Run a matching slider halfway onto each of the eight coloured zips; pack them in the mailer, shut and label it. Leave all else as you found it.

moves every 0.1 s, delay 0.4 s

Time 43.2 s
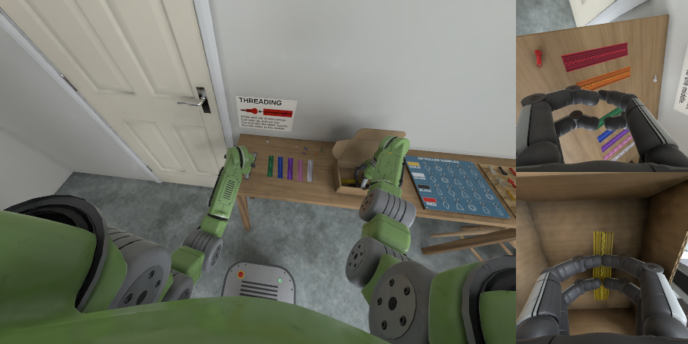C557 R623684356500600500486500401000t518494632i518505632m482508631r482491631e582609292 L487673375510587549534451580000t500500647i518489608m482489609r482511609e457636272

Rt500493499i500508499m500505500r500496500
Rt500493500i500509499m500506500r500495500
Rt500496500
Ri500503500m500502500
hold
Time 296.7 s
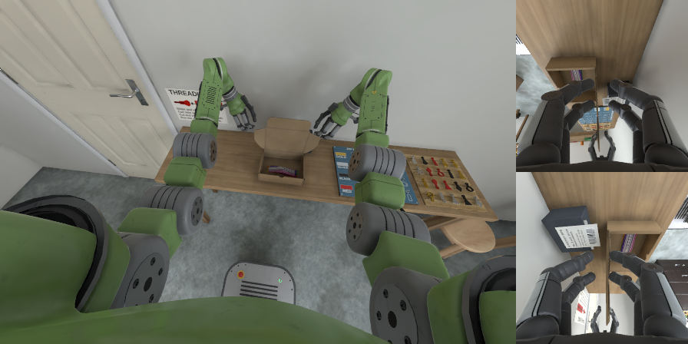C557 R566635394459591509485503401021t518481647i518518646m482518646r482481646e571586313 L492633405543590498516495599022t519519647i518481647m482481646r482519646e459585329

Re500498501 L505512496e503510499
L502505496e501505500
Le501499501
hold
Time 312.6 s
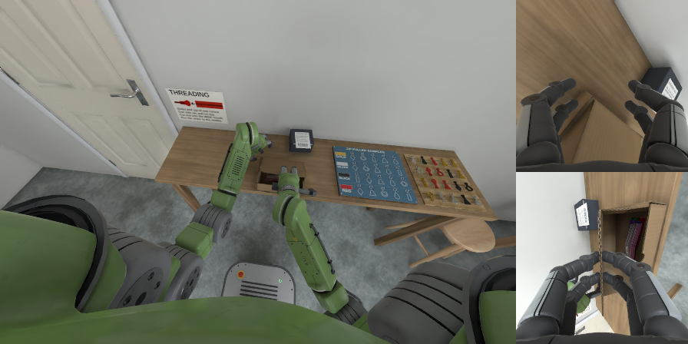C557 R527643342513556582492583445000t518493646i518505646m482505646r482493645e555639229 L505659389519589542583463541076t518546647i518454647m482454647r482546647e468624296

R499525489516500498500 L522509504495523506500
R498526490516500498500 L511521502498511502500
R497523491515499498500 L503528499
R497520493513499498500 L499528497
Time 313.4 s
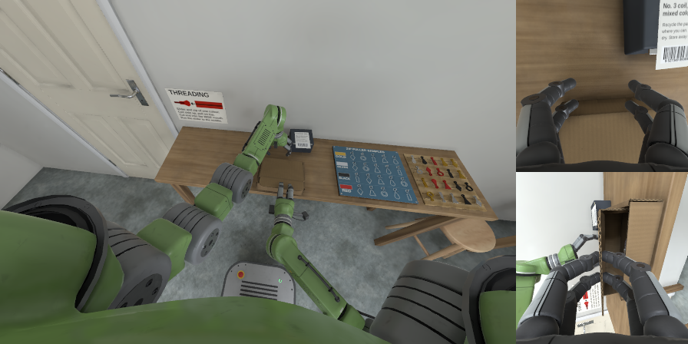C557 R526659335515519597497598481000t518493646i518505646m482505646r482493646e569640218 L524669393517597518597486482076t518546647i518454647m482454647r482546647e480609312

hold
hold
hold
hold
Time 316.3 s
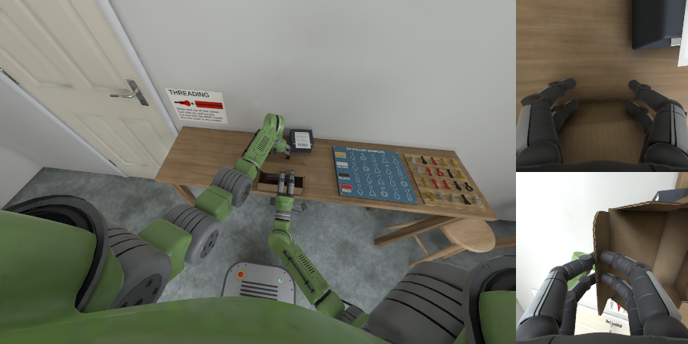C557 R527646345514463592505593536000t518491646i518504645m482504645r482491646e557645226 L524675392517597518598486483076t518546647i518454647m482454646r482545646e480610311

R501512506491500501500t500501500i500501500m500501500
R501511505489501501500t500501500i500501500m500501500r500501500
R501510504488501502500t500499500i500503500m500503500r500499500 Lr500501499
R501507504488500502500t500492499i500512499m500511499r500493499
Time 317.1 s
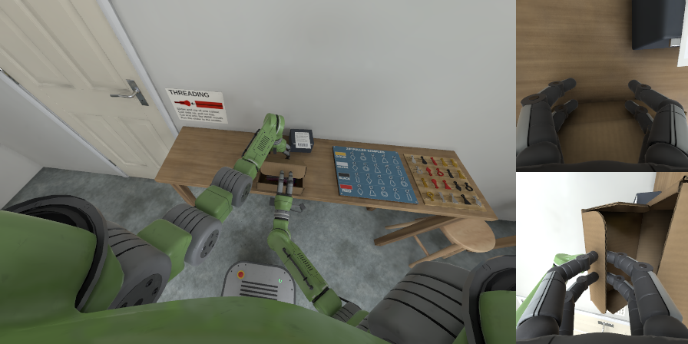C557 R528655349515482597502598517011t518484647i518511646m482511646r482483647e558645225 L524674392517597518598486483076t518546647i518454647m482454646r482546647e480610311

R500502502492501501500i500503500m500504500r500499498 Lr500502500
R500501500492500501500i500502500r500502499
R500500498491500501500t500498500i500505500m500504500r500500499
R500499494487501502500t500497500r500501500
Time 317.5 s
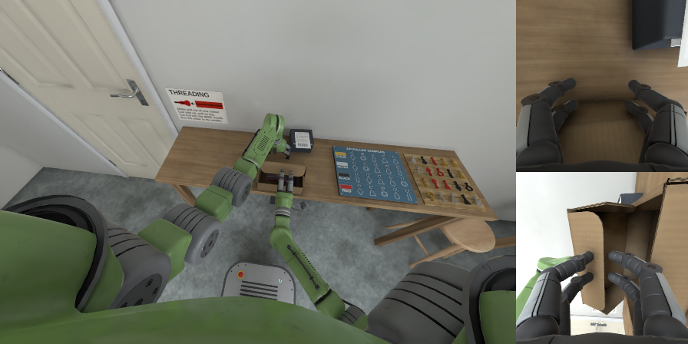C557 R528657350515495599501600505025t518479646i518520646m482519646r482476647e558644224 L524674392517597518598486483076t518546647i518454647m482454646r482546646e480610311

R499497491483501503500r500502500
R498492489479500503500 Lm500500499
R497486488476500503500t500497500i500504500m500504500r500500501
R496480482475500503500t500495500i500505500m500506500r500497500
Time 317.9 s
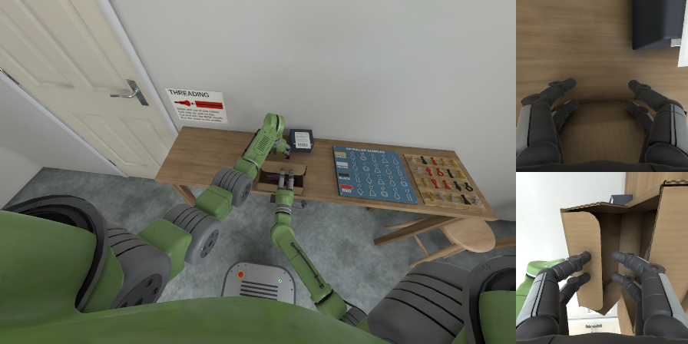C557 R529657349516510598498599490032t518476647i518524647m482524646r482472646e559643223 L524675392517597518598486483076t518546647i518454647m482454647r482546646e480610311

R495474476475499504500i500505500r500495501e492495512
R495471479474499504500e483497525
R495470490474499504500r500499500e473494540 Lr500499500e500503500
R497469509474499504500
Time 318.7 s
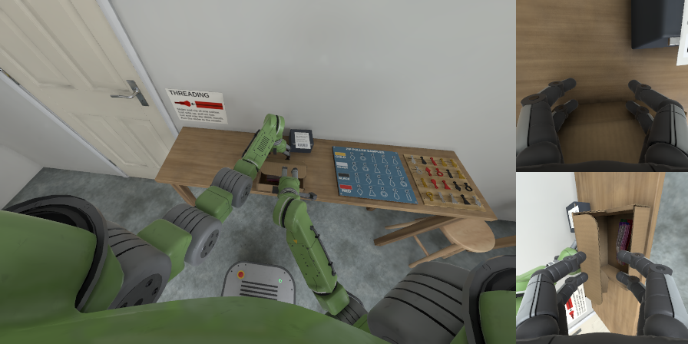C557 R527643339512569571489572432045t518470647i518531647m482530646r482469647e549637240 L524675392517597518598486483076t518546647i518454647m482454646r482547646e480612311

R502499518479500504500
R501506511484500503500
R500506507489500502500
R500504502494500501500e501486507 Le500499502
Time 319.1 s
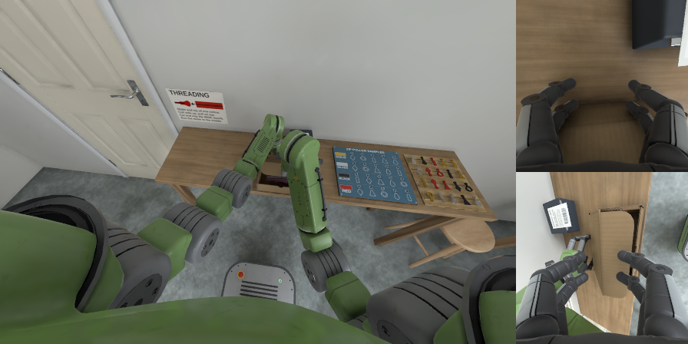C557 R529631352507591541486541410045t518470647i518531647m482530646r482470646e541619270 L524675391517597518597486483076t518546647i518454647m482454646r482546646e480612310

hold
hold
hold
R500507500498500500500
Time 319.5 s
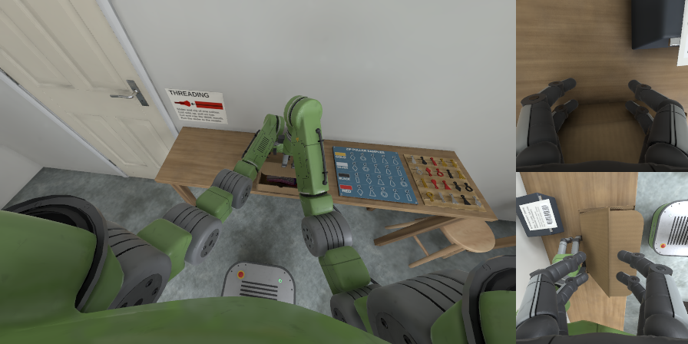C557 R529633357503598519485520403045t518470647i518531647m482530646r482470646e541609279 L524675391517597518597486482076t518546647i518454647m482454646r482546646e480612310

R500515500495500500500
R499517495
R498517488e502507488 Le500500502
R498516486
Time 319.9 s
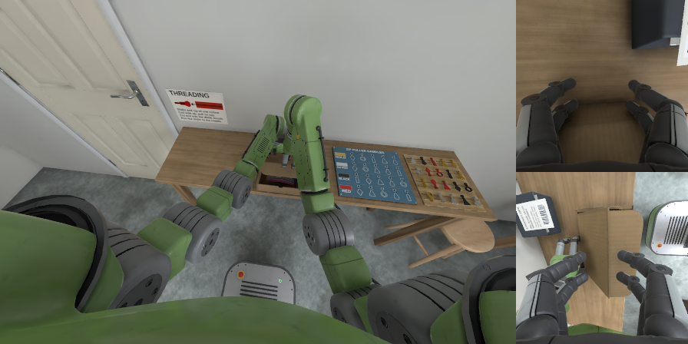C557 R529634357503598518485519403045t518470647i518531647m482530646r482470646e541609279 L524675391517597518597486482076t518546647i518454647m482454646r482546646e480613310

R498515489502500500500
R498515492505500500500
R499515494508500499500m500500501
R500514497510500498500
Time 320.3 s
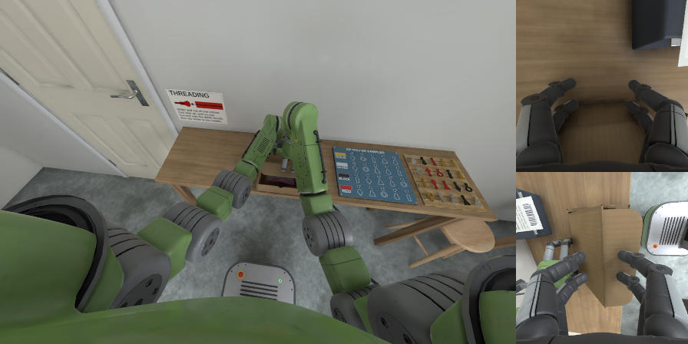C557 R529642354503599514485514402045t518470647i518530647m482530646r482470646e541612275 L524676391517597518597486483076t518546647i518454647m482454646r482546646e480613310

R500513499511500498500m500500501
R500513501511499498500
R500513502510500499500
R500514502508500499500i500499500m500497499
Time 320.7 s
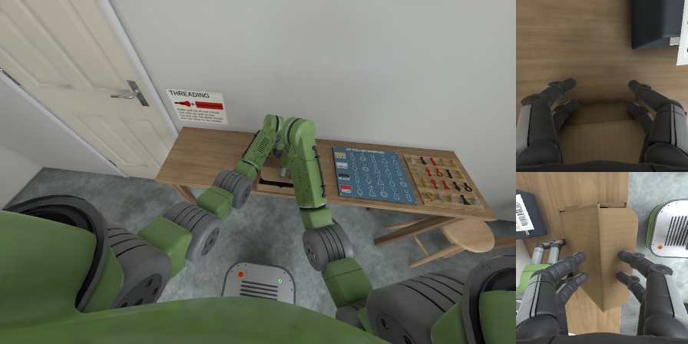C557 R528648352504597523485523404045t518470647i518531647m482531647r482470646e542621268 L524675391517597518597486482076t518546647i518454647m482454646r482546646e480613311

R500515502507500499500e502516488
R501515502507500498500i500498500m500496499e502517488 Le500497500
R501514500508500498500e503513486
R500511498508500499500i500497500m500495500 Lm500501500
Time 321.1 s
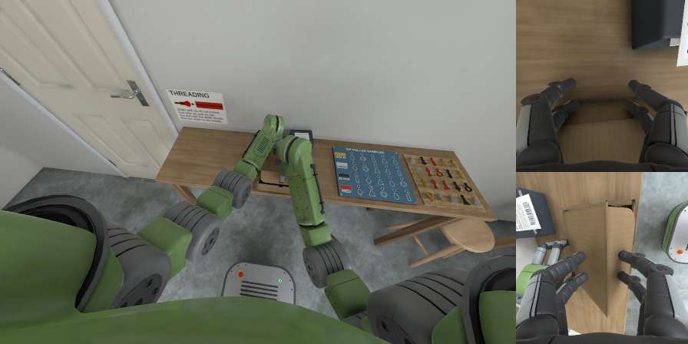C557 R529654353506593537486538408047t518470647i518532647m482533647r482470646e543628261 L524675392517597518598486483076t518546647i518454647m482454646r482546646e480613311

R499512495507500499500i500496500m500494500
R499509496
R499508496m500495500
R499504493495500501500 Lm500501501
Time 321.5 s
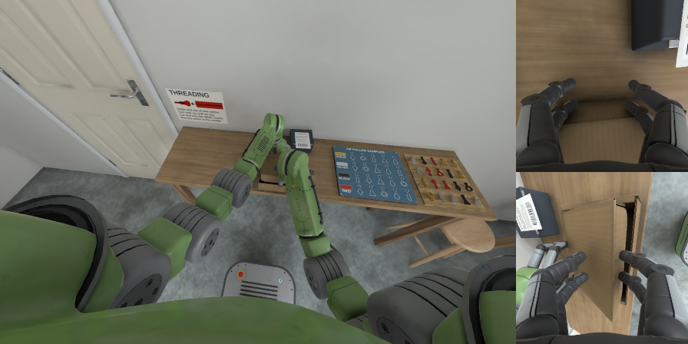C557 R529660353507588546487547413047t518470647i518532647m482533646r482470646e545634254 L524675392517597518598486483076t518546647i518454647m482454646r482546646e480612311

R499501490489500502500i500498500
R499501492486500502500i500499500
R499503495485500502500i500501500m500501500 Lr500499501
R499505496488500501500m500503500 Lm500499500
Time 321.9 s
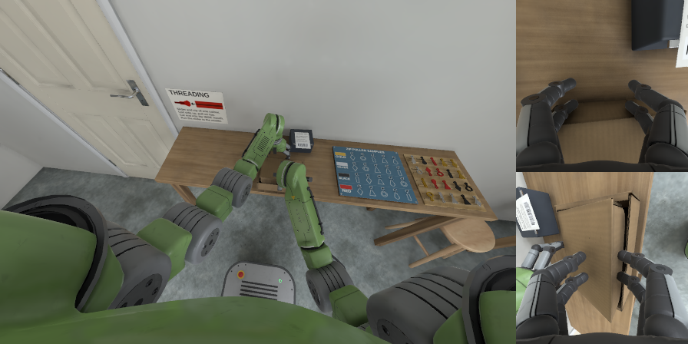C557 R528663350507588548487548413044t518470647i518530647m482529647r482470646e545635251 L524674392517597518598486483076t518546647i518454647m482454646r482546646e480612311

R499510496492500501500i500502500
R499513496495500501500 Lm500499499r500499500
R499514496498500500500
R500511497r500504500
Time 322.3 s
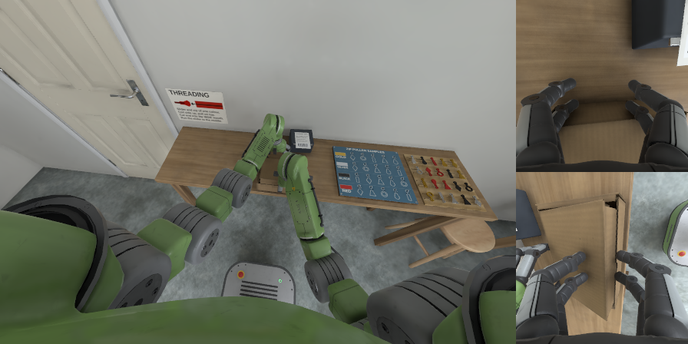C557 R528664348505595531486532406044t518469647i518529647m482528647r482468646e544631258 L524675391517597518597486483076t518546647i518454647m482455647r482547647e480612311

R500508498
R500505499r500505500
Rr500506501
hold
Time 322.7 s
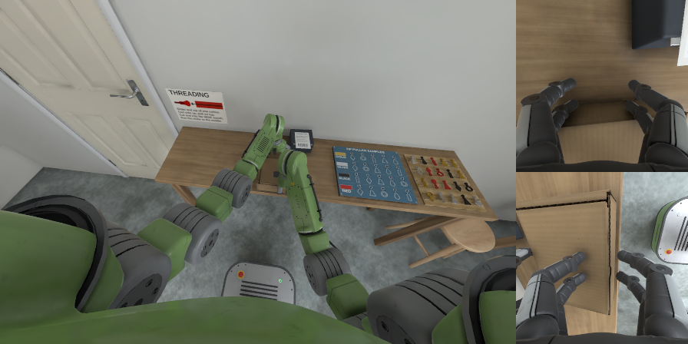C557 R528670346504596526486526405045t518469647i518530647m482530647r482466646e544632258 L524675391517597518597486483076t518546647i518454647m482454646r482546647e480612310

Rr500507500 Lr500500499
hold
Rr500507500
R499502498 L500497500r500501500
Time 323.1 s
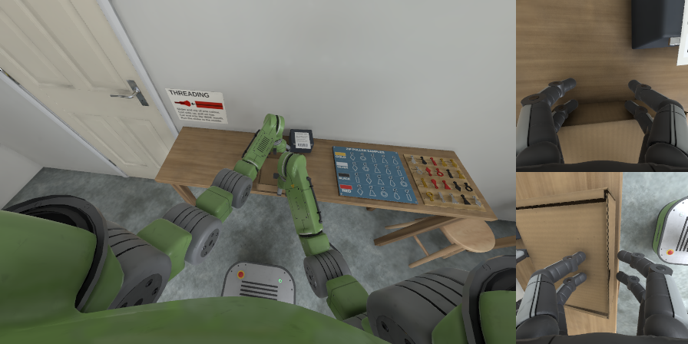C557 R528670347504596527486528405045t518469647i518531647m482530647r482467647e544632258 L524675392517597518598486483076t518546647i518454647m482454646r482545647e480612311

R499495498r500507500 L500487500
R500485499t500503500i500497500m500497500r500507500 L499477501500499500500t500498500i500503500m500503500r500497500
R501474502t500508500i500492500m500492500r500507499 L497476501499492499500t500495500i500505500m500505500r500495500
R503470506501500500500t500510500i500490500m500495500r500506500 L493480499497484498500m500505500r500495500
R512479521506500499500t500505500i500495500m500495500r500506500 L490488497495475496500t500495500i500505500m500505500r500495500
R521492536512500498500m500498500r500501500 L488494496494468495500t500495500i500505500m500505500r500495500
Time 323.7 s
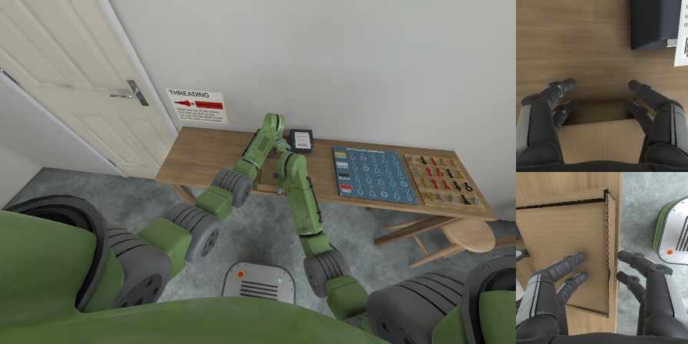C557 R528667346504596526486526405045t518470647i518530647m482530647r482473647e544631259 L524670392517597518598486483075t518546647i518454647m482454646r482545646e480611311

R525499543514500498500t500506498i500492497m500490497r500509497 L488498496493466495500t500495500i500505500m500505500r500495500
R526500545514499498500t500502500i500498500m500498500r500501500 L488498497493465496500t500495500i500505500m500505500r500495500
R526501545514499498500t500503499i500496499m500496499r500505499 L487498496493465496500t500495500i500505500m500505500r500495500
R525501544515500498500t500507498i500489497m500490497r500511497 L487498496494465495500t500495500i500505500m500505500r500495500
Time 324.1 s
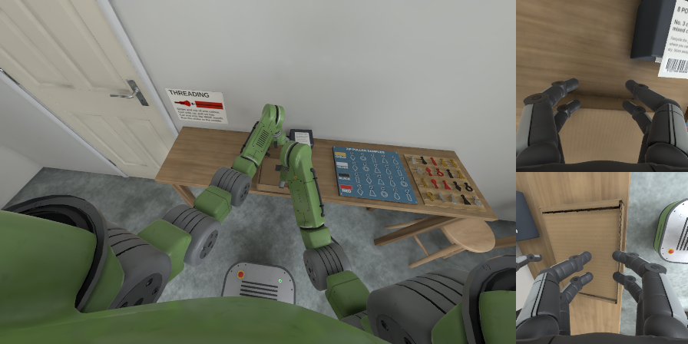C557 R532659353505595532486532406028t518478647i518522647m482524647r482479647e544629264 L521664392516597518597482513065t518540647i518460647m482459646r482540646e478611311

R525500544515500498500t500499501i500501501m500501501r500498501 L487498496494465496500t500495500i500505500m500505500r500495500
R525500543515500498500 L487498495494465496500t500495500i500505500m500505500r500495500
R523500539514500498500r500492502 L487497496494465496500t500495500i500505500m500505500r500495500
R518500533511500498500 L487498496494465496500t500495500i500505500m500505500r500495500
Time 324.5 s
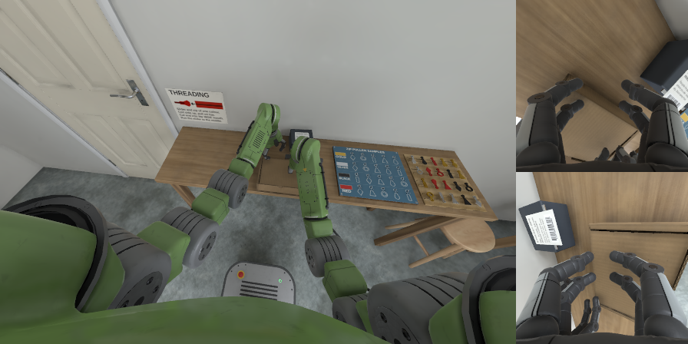C557 R543660373507586550488550414021t518481646i518518646m482519646r482483646e546631270 L515664390514598516575479563052t518534647i518465647m482465646r482534646e476613309

R513500523508500499500 L487498496495465497500t500495500i500505500m500505500r500495500
R507500512506500500500 L486498495495465497500t500495500i500506500m500505500r500495500
R503500504 L487497495495465497500t500495500i500505500m500505500r500495500
L487497496495465497500t500495500i500505500m500505500r500496500
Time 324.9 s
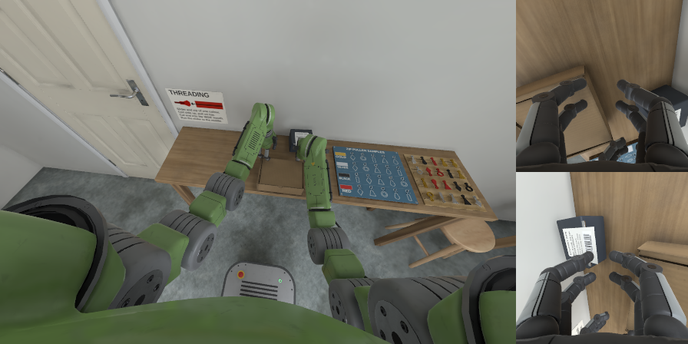C557 R554660392509575565490566426023t518480647i518519647m482520647r482481647e549631277 L510663389513598514531483594041t518527647i518471647m482471646r482529646e473615309

L487498496495465497500t500495500i500506500m500505500r500495500
R499499499 L487499496495465497500t500495500i500505500m500504500r500496500
L487498496495464497500t500495500i500506500m500504500r500496500
L487497496496464498500t500495500i500506500m500504500r500496500
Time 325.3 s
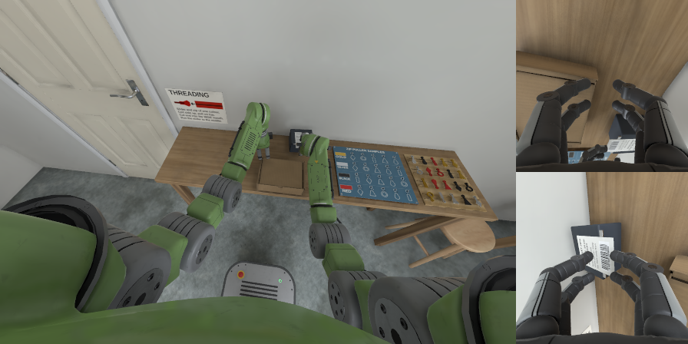C557 R557660398510571570490571430024t518480647i518520647m482520647r482480647e550631278 L504662387510599513477490597028t518521647i518477647m482476646r482523646e471616308

L487497496496465498500t500495500i500506500m500504500r500496500
L487498496496465498500t500496500i500506500m500505500r500496500
L487498496496464498500m500505500r500495500
L487498496497464498500m500505500
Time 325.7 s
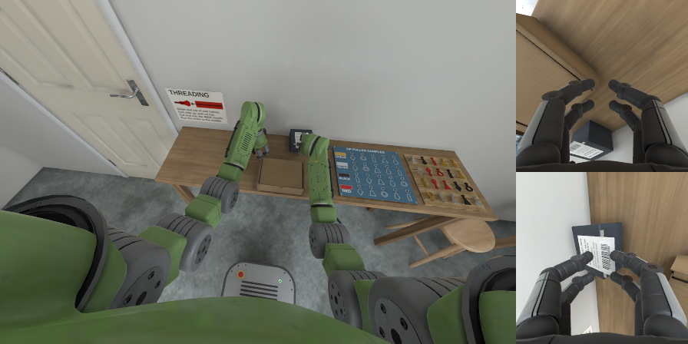C557 R556660398510571570490571430024t518480647i518520647m482520647r482480647e549631278 L498662386508599511430498571016t518515647i518483647m482481646r482518646e469618307

L487498496497465498500t500499500i500502499m500501500r500499500
L487498495497465498500t500495498i500507497m500505498r500495498
L487498495497464499500t501500500i500500499m500502500r500498500
L487498496497464499500i500498501
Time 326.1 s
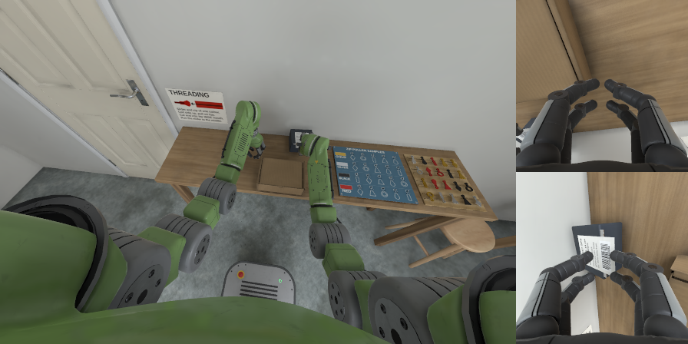C557 R556660398510571570490571430024t518480647i518520647m482520647r482480647e549631278 L493661385506599509403504524005t518510647i518490647m482487646r482513646e467619307

L487497496497464499500t500502501
L487497496497465499500
L487498496498465499500
L487498496498464499500
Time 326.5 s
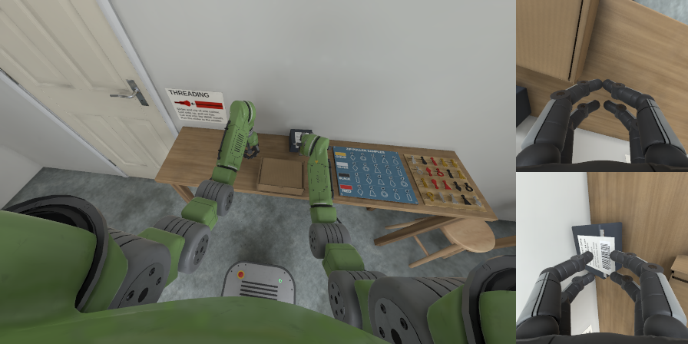C557 R556660398510571570490571430024t518480647i518520647m482520647r482480647e550631278 L487660383504600508405506470000t519508646i518492645m482490646r482510646e465620306

L488498496498465500500
L489497496498468500500
L491497497499475500500
L494499498499484500500
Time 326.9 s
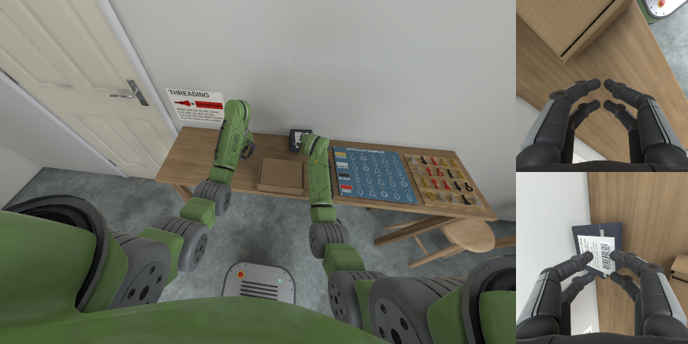C557 R556660398510571570490571430024t518480647i518520647m482520647r482480647e550631278 L481660382502600506435506425004t518510647i518490647m482490646r482510646e463621306

L496499498500490500500
L497499498500493500500
L498499498500494500500
L498499498500495500500
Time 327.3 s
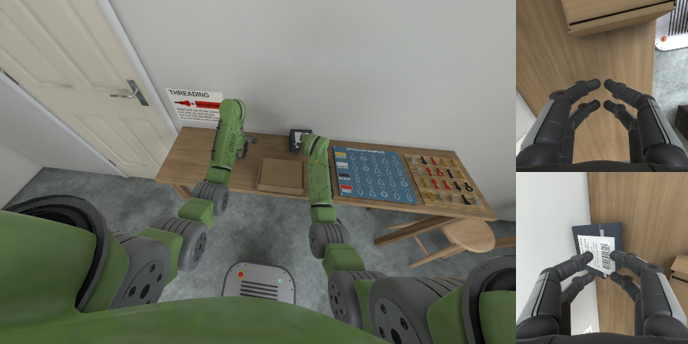C557 R556660398510571570490571430024t518480647i518520647m482520647r482480647e550631278 L477659381501600504473504404004t518510647i518490647m482490646r482510646e462622306

L499499498500497500500
hold
hold
hold
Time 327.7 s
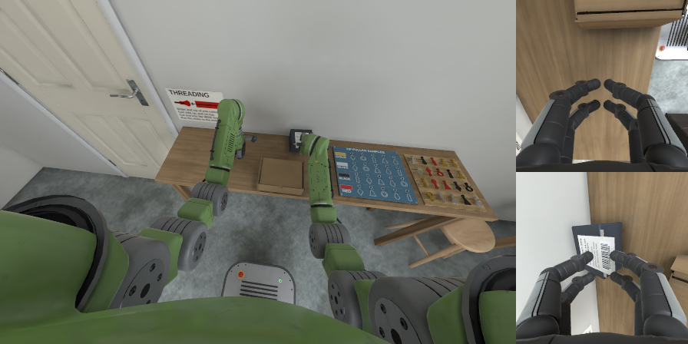C557 R556660398510571570490571430024t518480647i518520647m482520647r482480647e550631278 L476659380500600504484504401004t518510647i518490647m482490646r482510646e462622306

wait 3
R501509498500497499500
R502518498500495499500
R503518500500495500500
R503511503
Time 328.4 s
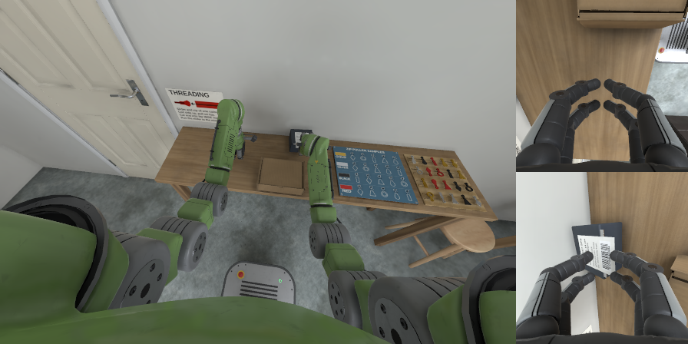C557 R556660398510571570490571430024t518480647i518520647m482520647r482480647e550631278 L476659380500600504485504401004t518510647i518490647m482490646r482510646e462622306

R502505506500499500500
R500501507500499500500
R500499504
hold
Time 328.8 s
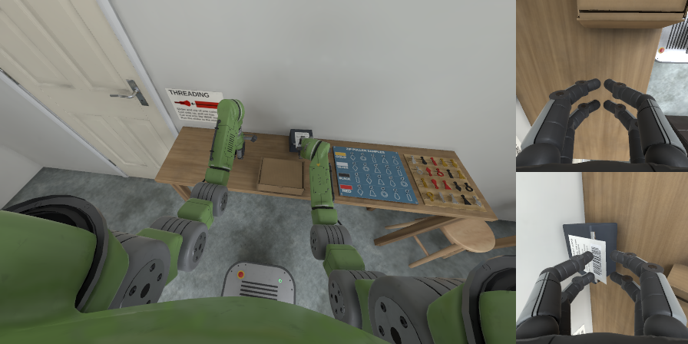C557 R557667399505571570495571429024t518480647i518520647m482520647r482480647e551632277 L476659380500600504485504401004t518510647i518490647m482490646r482510646e462622306

hold
Rt500504500i500497500m500497500r500503500
Rt500506500i500495500m500495500r500505500
Rt500506500i500495500m500495500
